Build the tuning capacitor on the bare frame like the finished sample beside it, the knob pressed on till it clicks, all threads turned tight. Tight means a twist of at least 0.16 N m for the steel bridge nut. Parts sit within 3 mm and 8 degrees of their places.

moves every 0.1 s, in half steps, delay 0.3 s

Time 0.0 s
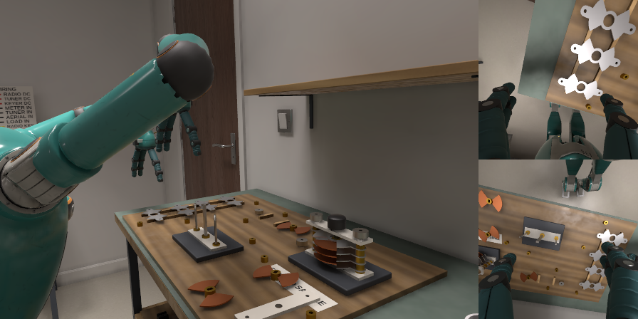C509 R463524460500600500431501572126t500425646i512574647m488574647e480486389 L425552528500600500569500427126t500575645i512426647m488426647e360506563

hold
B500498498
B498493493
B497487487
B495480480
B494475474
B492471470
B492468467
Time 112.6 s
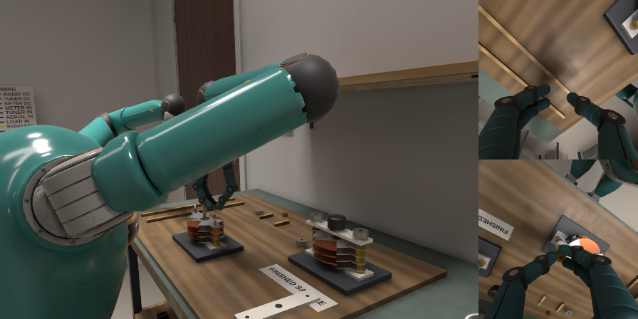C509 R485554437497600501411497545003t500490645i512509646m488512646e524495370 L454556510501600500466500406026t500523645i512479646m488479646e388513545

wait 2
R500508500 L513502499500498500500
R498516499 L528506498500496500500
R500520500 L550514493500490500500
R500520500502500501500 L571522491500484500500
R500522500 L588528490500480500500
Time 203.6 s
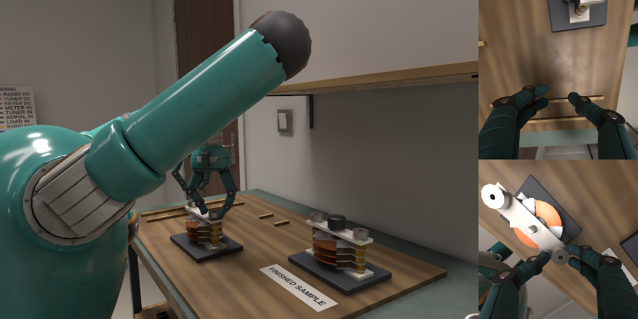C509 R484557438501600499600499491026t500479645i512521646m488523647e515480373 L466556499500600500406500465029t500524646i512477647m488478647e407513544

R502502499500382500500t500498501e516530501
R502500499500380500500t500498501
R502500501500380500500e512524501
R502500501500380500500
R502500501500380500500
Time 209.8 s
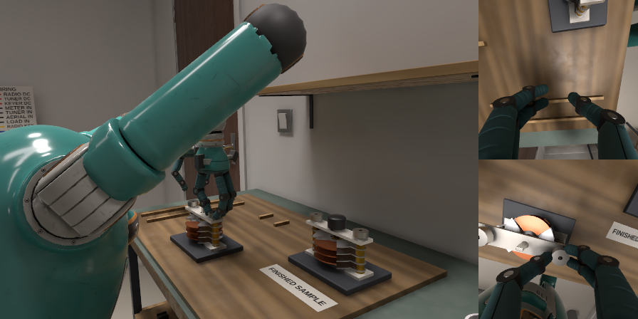C509 R484559438500600498576499436018t500483645i512517646m488519647e513478373 L466556499500600501406500465029t500524646i512477647m488478647e407513544

R498498499500428500500t500496500i500504500m500504500e510514501
R501500498500398500500
R501500498500384500500i500501500
R501502498500380500500t500498500m500500499e518530501
R502500499500380500500t500498500i500501500
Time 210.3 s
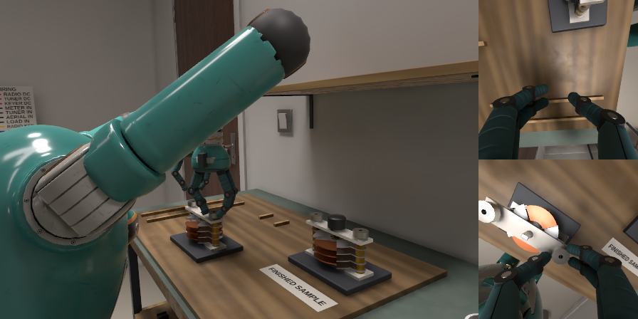C509 R484558438500600499595499470026t500479645i512521647m488523647e515480372 L466556499500600501406500465029t500524646i512477647m488478647e407513544

R501500498500382500500
R502500499500382500500e515526500
R502502499500380500500
R502500499500382500500
R501500498500380500500e515528500
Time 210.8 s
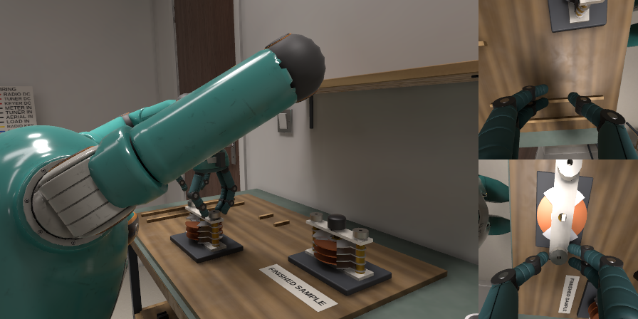C509 R484558437501600499569500572029t500476645i512523647m488523646e520488373 L466556499500600500406500465029t500524646i512477647m488478647e407513544

R502500501500380500500
R502500501500380500500e509524507
R502502501500380500500
R502500501500380500500
R502500501500380500500e509526505
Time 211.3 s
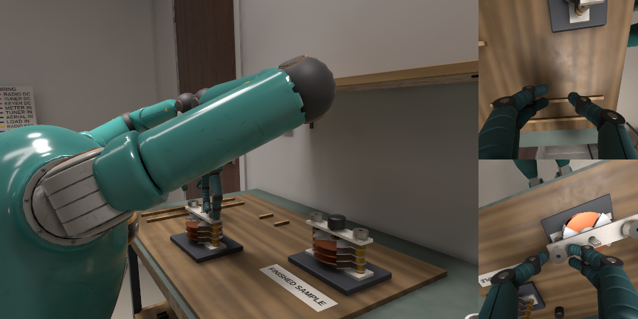C509 R484558437500600500466500594030t500476645i512523647m488523646e524496373 L466556499500600501406500465029t500524646i512477647m488478647e407513544

R499500502500380500500
R499500502500380500500
R501502502500382500500e506524508
R501500502500380500500
R500500500501380498500
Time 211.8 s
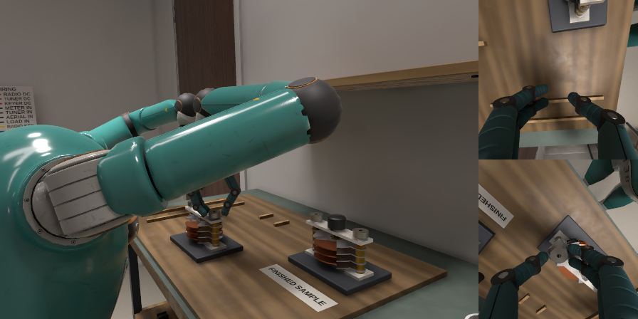C509 R484558438500600500401500511030t500476645i512523647m488523646e526503374 L466556499500600501406500465029t500524646i512477647m488478647e407513544

R498500499500380500500
R498500501500380500500e502524513
R499500502500382500500
R500502500500380500500e502520509
R498500499500380500500
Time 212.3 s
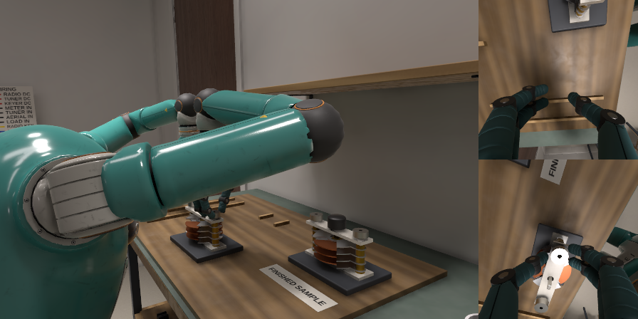C509 R484558438499600499447499416030t500476645i512523647m488523646e528511377 L466556499500600500406500465029t500524646i512477647m488478647e407513544

R498500499500390500500
R498502499500430500500
R500500500500474500500
hold
hold
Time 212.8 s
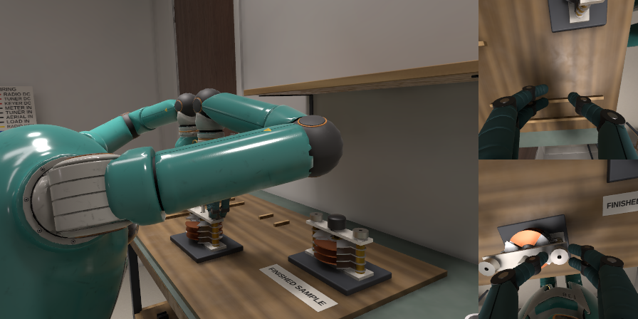C509 R484558438500600499546499411030t500476645i512523647m488523646e529517380 L466556499500600500406500465029t500524646i512477647m488478647e407513544

R500502500500504500500t500504500i500496500m500497500
R500504500500510500500t500505500i500495500m500496500
R500504500500518500500i500495500
R500502500500532500500t500505500i500495500m500496500
R500500500500566500500t500499500i500495500m500496500e497480495
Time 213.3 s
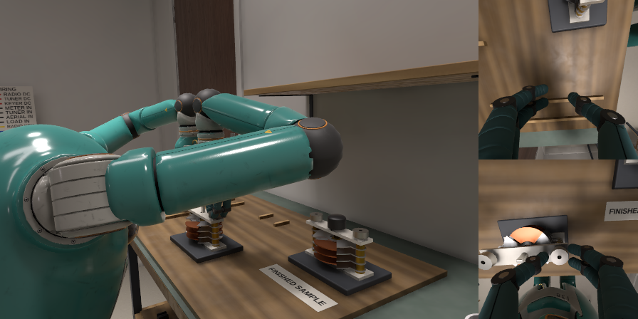C509 R484558438500600499549499413027t500478645i512522647m488522646e529518380 L466556499500600500406500465029t500524646i512477647m488478647e407513544

R500500500500598500500t500499500i500495500m500501500
R500498500500612500500t500507497i500495498m500495498
R500498500500614500500t500516494i500489495m500489496e497472489
R499500502500616500500t500522490i500484492m500484494
R498498499500616500500t500520491i500484493
